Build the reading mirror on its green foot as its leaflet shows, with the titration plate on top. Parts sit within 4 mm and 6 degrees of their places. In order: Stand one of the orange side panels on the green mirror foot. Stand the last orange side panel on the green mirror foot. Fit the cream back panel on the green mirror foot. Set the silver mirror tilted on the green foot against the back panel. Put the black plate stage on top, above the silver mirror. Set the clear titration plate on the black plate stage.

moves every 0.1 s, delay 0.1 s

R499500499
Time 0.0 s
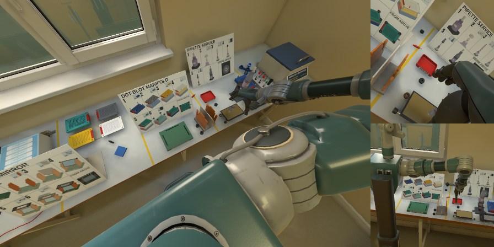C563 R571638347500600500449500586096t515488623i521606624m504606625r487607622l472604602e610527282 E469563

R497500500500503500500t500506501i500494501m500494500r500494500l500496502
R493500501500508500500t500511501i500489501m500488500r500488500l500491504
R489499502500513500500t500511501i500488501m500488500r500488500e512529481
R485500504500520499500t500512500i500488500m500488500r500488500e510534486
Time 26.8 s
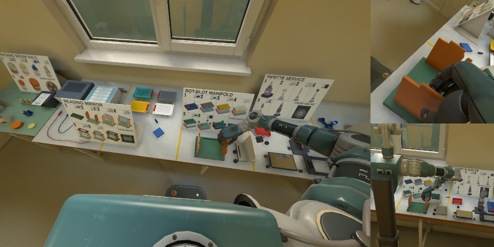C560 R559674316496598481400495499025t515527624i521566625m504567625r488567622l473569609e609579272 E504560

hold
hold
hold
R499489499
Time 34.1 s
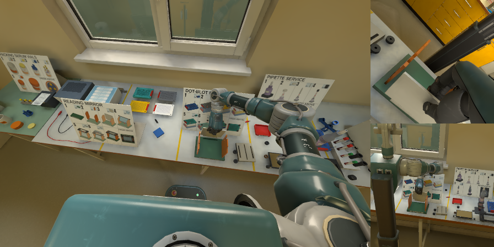C560 R543669334492600498500498400000t515538624i522553626m504552624r488549622l473549610e580583301 E504560

R498504495
R499504499
R499504499
R501503499500500499500
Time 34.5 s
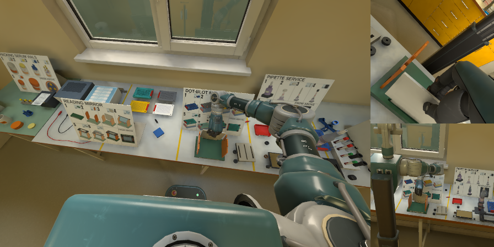C560 R543671332491600496499496400000t515538624i522553626m504552624r487549621l473549610e580585300 E504560

R501503499500500498500
R498503499499500496500
R494503499499500494500
R493504500500500495500
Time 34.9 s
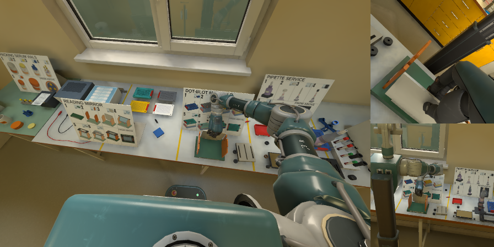C560 R544673332494600495499495400000t515538624i522553626m504552624r487549621l473549610e578586301 E504560

R495505500
R498505499
R499503499
R499501499
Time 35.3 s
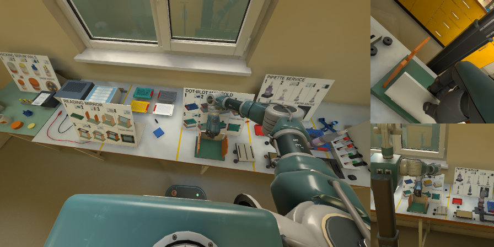C560 R542675332498600495499495400000t515538624i522553626m504552624r487549621l473549610e575587302 E504560

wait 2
Rt500507498i499495498m500498499r500499500
Rt499500500i500499500m500499500r500500501
Rt500499500i500501500m500501500r500501500l500501500
R499499499t500499500i500502500m500502500r500502500l500502500
Rt500498500i500502500m500503500r500503499l500503500
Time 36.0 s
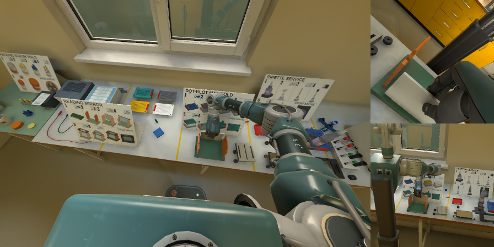C560 R542675332498600495499495400003t515536624i522554626m504553624r487550622l473550610e575587302 E504560

R499499499t500498500i500503500m500503500r500503500l500504500
Rt500492500i500510500m500510501r500513501l500511500
Rt500493500i500511500m500510501r500511500l499513500
Rt500496500i499507500r501507499l500511500
